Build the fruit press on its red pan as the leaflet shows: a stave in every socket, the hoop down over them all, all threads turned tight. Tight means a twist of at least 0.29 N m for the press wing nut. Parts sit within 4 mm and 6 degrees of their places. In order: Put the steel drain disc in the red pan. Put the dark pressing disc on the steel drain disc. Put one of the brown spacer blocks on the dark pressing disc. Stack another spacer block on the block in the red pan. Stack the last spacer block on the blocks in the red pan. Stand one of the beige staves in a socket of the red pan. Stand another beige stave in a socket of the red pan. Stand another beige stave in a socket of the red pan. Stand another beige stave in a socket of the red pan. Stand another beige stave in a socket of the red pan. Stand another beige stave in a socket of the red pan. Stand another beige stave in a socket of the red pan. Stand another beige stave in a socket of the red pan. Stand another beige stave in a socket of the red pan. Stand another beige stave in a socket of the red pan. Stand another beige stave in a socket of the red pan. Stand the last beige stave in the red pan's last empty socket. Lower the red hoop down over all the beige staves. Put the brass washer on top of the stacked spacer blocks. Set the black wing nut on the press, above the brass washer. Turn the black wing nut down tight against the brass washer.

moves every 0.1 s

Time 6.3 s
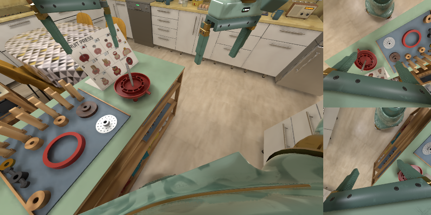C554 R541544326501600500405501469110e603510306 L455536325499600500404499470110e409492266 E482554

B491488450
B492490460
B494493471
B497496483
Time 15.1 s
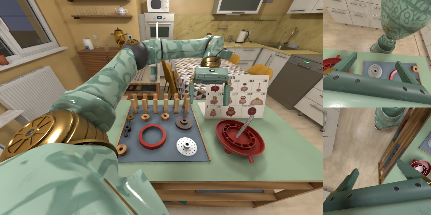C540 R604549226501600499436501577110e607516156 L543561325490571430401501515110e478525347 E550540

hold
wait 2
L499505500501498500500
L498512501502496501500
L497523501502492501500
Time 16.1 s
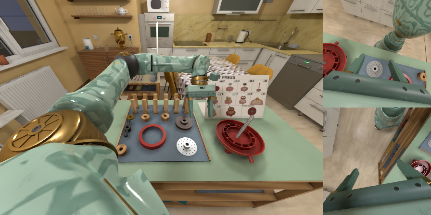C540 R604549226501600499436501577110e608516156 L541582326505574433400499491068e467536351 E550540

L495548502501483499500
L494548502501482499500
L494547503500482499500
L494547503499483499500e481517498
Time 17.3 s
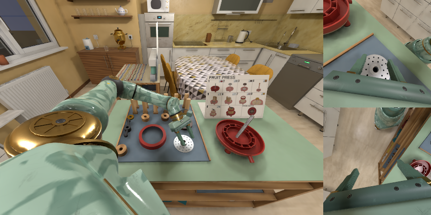C540 R604549225501600499436501577110e607515156 L537626328542571443420500440059e448556349 E550540

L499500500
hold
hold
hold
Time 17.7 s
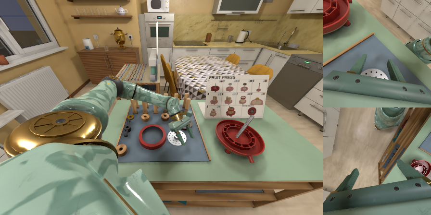C540 R604549225501600499436501577110e607515156 L536626328542571443420500440059e448556349 E550540

hold
L497499503500498500500
L494499506500496500500
L488500512500492500500
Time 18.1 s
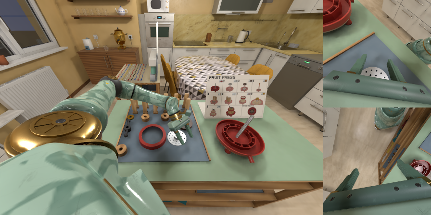C540 R604549225501600499436501577110e607515156 L535626330544571445422500438059e447555349 E550540

L483500519501489500500
L480499522501487500500
L481499520500488500500
L486499515499491500500
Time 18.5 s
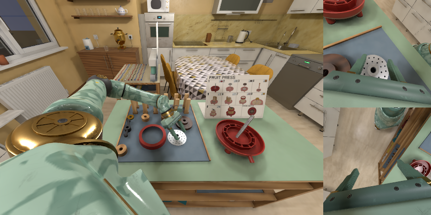C540 R604549225501600499436501577110e608516156 L528626338553571454434500425059e436553347 E550540

L491500510499494500500
L496500504
hold
hold
hold
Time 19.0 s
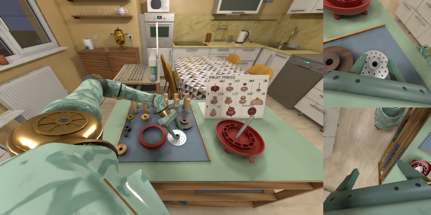C540 R604549225501600499436501577110e607516156 L525626341555571456438499421059e434553346 E550540

L500504500
L500509500
L500515500
L500517500
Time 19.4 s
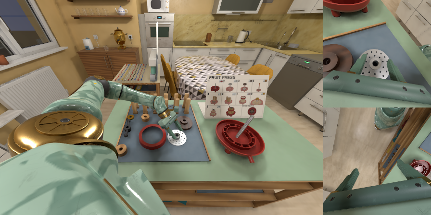C540 R604549225501600499436501577110e607515156 L525630341555571456438499422059e435554346 E550540

L500515500
L500510500
L499505500
hold
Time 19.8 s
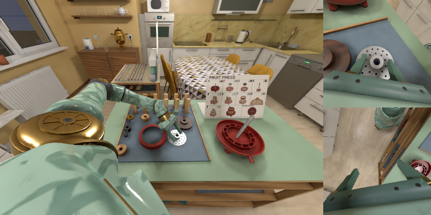C540 R604549225501600499436501577110e607515156 L525635341555571456438499422059e437557346 E550540

hold
L500499500501500500460
L500499500501500500460
L500500500500500500460
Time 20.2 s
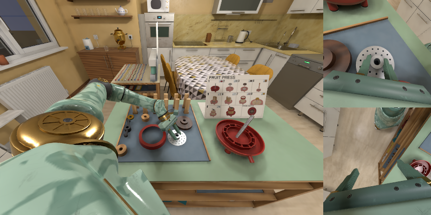C540 R604549225501600499436501577110e607515156 L525635341555571456438500421034e437557346 E550540

L500500500500500499490
L500500500500500499490
L500500500500500500490
hold
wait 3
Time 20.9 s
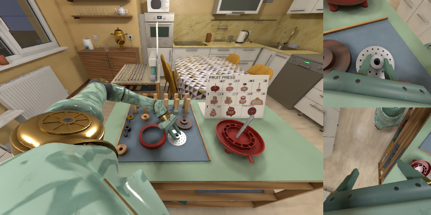C540 R604549225501600499436501577110e608515156 L525635341555571456438500421035e437557346 E550540

L500493499
L501486499
L510474500500497499500
L519465500500493499500e500486502
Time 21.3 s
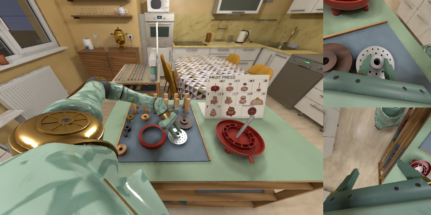C540 R604549225501600499436501577110e607515156 L527629341556571457440500420035e435554346 E550540

L531463499500489500500
L539465498499486500500
L543467498499485499500
L543466499500484499500
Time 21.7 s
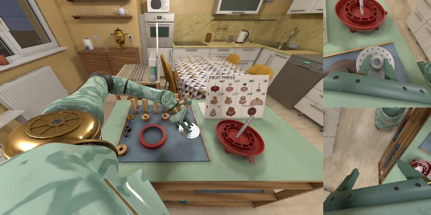C540 R604549226501600499436501577110e608516156 L543615341563571469456499410035e441550348 E550540

L543466499500484500500
L543465499500484499500
L543466499500484499500
L543466499500484499500
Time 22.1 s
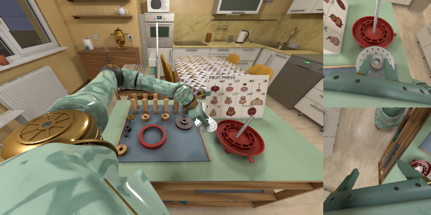C540 R604549226501600499436501577110e608516156 L562600340569571485479500402035e454544351 E550540

L542466499500484500500e540482501
L542466499500484500500e540481499
L539468499500485499500
L533473500500487499500
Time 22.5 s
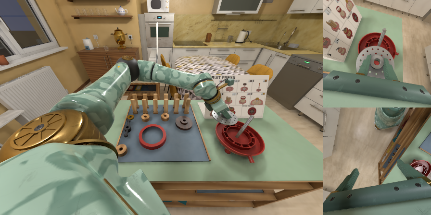C540 R604549226501600499436501577110e607516156 L580587340570571501502499400035e470537350 E550540

L524479500500491500500
L514486499500494500500
L506493500
hold
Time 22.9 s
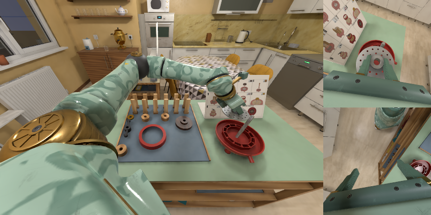C540 R604549226501600499436501577110e607516156 L588581340570571508512500401035e478534349 E550540

hold
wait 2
L499498499
hold
L498497498
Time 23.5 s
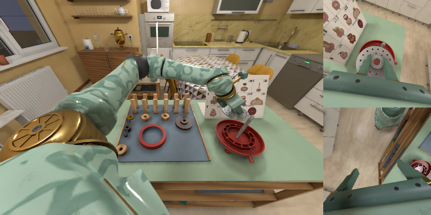C540 R604549226501600499436501577110e607516156 L588581339570571508512499401035e478534349 E550540

hold
L499498499
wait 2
L506499499
L514500498
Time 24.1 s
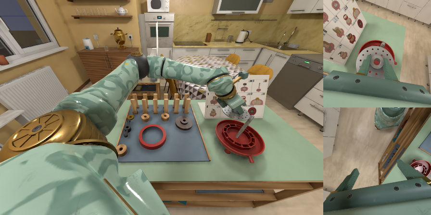C540 R604549226501600499436501577110e608516156 L589581339570571508512499401035e479534348 E550540

L526501497501500500500
L536501497
L538501496
L534502496
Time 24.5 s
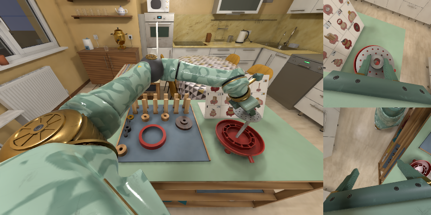C540 R604549226501600499436501577110e607516156 L603582338569572508511500401035e493535344 E550540

L524503498
L512506499
L503508500
L500510500
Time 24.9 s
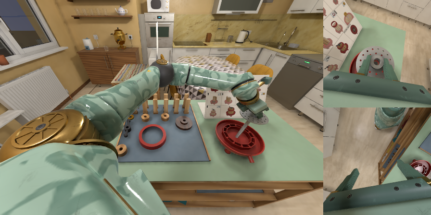C540 R604549226501600499436501577110e607516156 L610585337570571508512500401035e500538340 E550540

L499517500
L499525499
L499530499
L499534500e504516497
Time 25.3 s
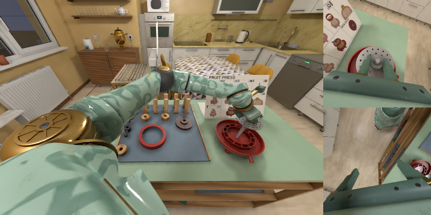C540 R604549226501600499436501577110e607516156 L610596337570571508511500401035e500544340 E550540

L499536500
L499536499
L499537499
L499536500
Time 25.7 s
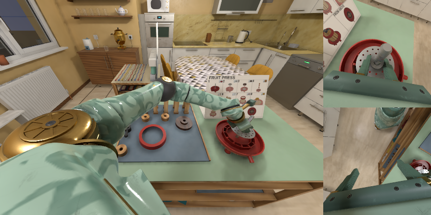C540 R604549226501600499436501577110e607516156 L610613337570571508511500401035e502553338 E550540

L499533500
L499528499
L499520499
L499512499
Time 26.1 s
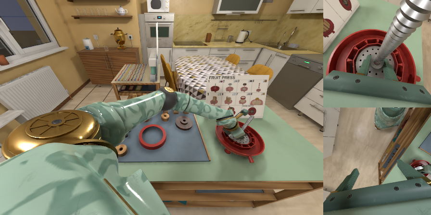C540 R604549226501600499436501577110e607516156 L610626337570571508512500401035e504561335 E550540

L499504500
hold
L499501500501500501500
hold
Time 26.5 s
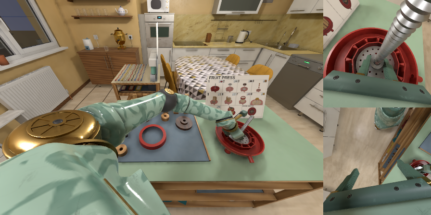C540 R604549226501600499436501577110e608516156 L610627337570571508512499401035e504562334 E550540

L499502500501500501525
hold
L500500500
hold
hold
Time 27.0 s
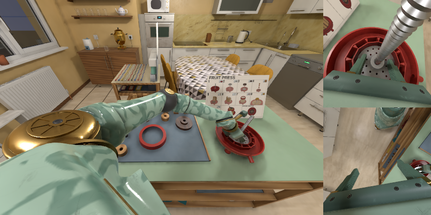C540 R604549226501600499436501577110e608516156 L610628337570571508512500401059e504562334 E550540

hold
L500494500
L498488500
L489481505500499500500
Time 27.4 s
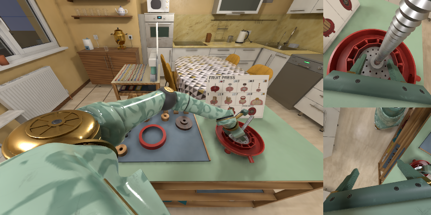C540 R604549226501600499436501577110e607516156 L609624338569572508512500401060e503561335 E550540

L477478511500497500500
L464485517500496500500e466486522
L455494520500495500515e459491522
L452499521500495500500e455496519
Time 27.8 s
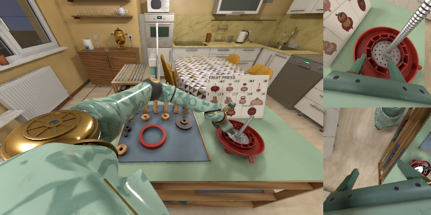C540 R604549226501600499436501577110e608516156 L593619345569571513519501402074e489555344 E550540

L452500522500495500500e455498515
L451501522500495500500e455496512
L451502522500495500500e454498508
L451503522500495500500e455499505
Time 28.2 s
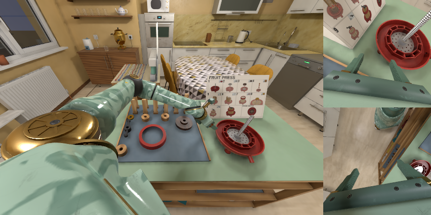C540 R604549226501600500436501577110e608516156 L572620355568571519526501403075e469555350 E550540

L451504522500495500500e456498502
L451505522500495500500e457498500
L452504522500495500500e458497497
L456504519500495500500e464495496
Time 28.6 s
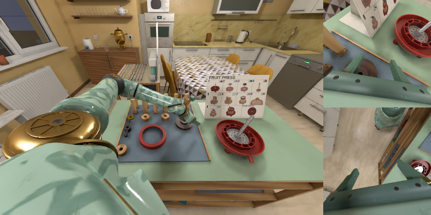C540 R604549226501600500436501577110e608516156 L551622365566571524534501406075e450554350 E550540

L461503517500496499500e469495495
L473503512500497499500
L483502508500498500500
L493500503
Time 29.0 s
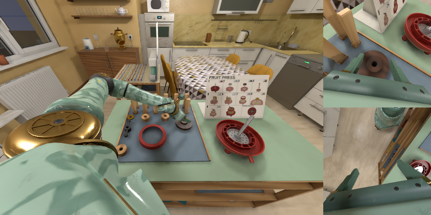C540 R604549226501600499436501577110e608516156 L541623370566570527537501407075e440552348 E550540

L498500501
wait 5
L500500500
hold
hold
L500499500
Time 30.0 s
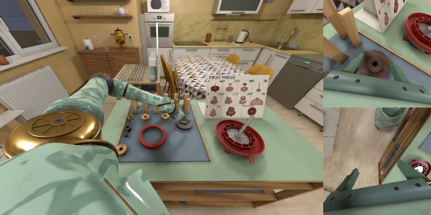C540 R604549226501600499436501577110e608516156 L541623370566570527537501407075e440552348 E550540

hold
L500502500
L500507500
L500512501
L500517501
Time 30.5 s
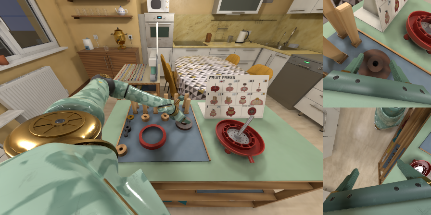C540 R604549226501600499436501577110e608516156 L541626370566570527537501407075e441553348 E550540

L501516500
L500512500
L500507499
L500503499
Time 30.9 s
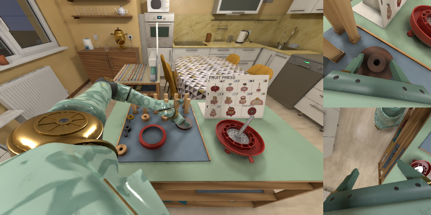C540 R604549226501600499436501577110e608516156 L541632370566570527537500407075e442557348 E550540

hold
hold
L499500500500500500460
L499500500500500500460
L499500500500500500460
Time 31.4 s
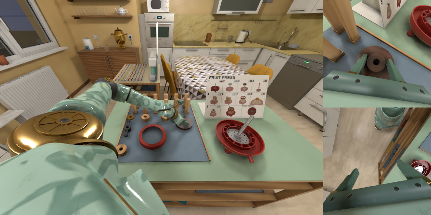C540 R604549226501600499436501577110e608516156 L541632370566570527537500407049e442557348 E550540

L500500500500500501460
L500500500501500501490
L500500500501500500490
L500500500500500500490
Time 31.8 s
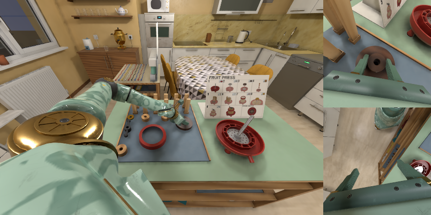C540 R604549226501600499436501577110e608516156 L541632370566570527537500407049e442557348 E550540

hold
hold
hold
hold
L500493500
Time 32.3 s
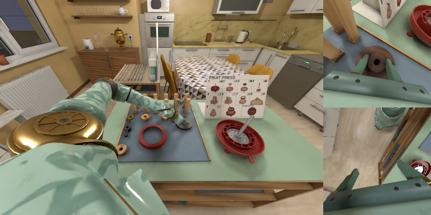C540 R604549226501600499436501577110e608516156 L541632370566570527537500407049e442557348 E550540

L502486499
L511475495500505500500
L521467490500511500500
L529462485500515500500e515477506
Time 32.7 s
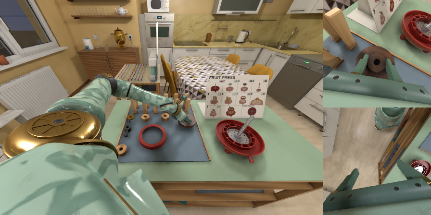C540 R604549226501600499436501577110e608516156 L546622368567571522530501405049e444552349 E550540

L534461483500517500500e523474507
L535460482500517500500
L535460482500517499500
L535460482500518499500
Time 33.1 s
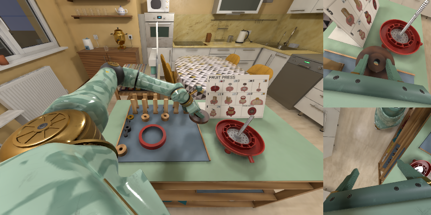C540 R604549225501600499436501577110e607515156 L560605360571571504505501400049e453542351 E550540

L535460482500518500500
L534460482500518500500
L533461481500518500500
L531463482500517499500
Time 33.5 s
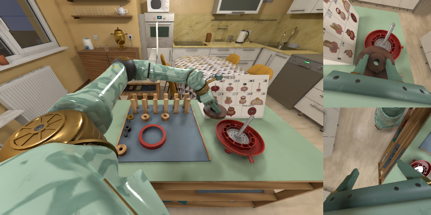C540 R604549225501600499436501577110e607515156 L575588352569571484477500403049e466537351 E550540

L528466485500514499500
L520475489500510499500
L511485493500506499500
L504493497500503500500
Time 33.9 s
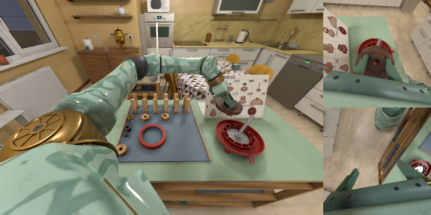C540 R604549226501600499436501577110e607515156 L584577347566570473462501408049e477535349 E550540

hold
hold
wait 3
L499500500
hold
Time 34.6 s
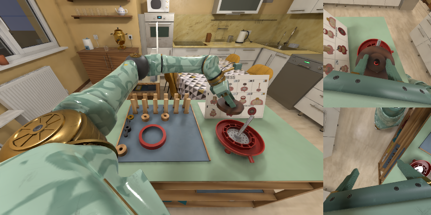C540 R604549225501600499436501577110e607516156 L585577347565571473461500408049e477535349 E550540

hold
hold
L505499497
L513500494
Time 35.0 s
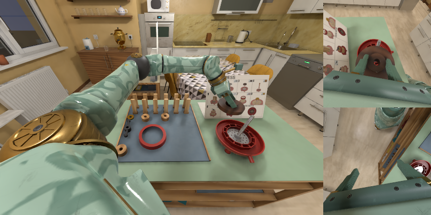C540 R604549225501600499436501577110e608516156 L587577347565571473461500408049e478535349 E550540

L524501489
L533502485
L538502483
L538501483
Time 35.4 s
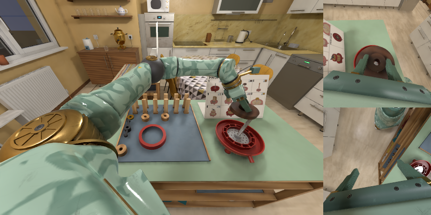C540 R604549225501600499436501577110e607515156 L601579340565571472461500408049e491536344 E550540

L531502486
L523503490
L512506494
L504509498
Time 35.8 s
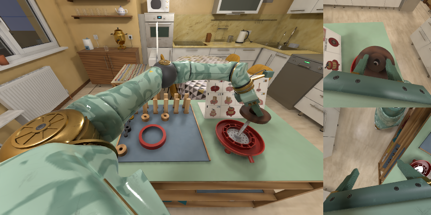C540 R604549226501600499436501577110e607515156 L610581336565571473461500408049e502538339 E550540

L500511500
L500514500
L500522499
L499530499
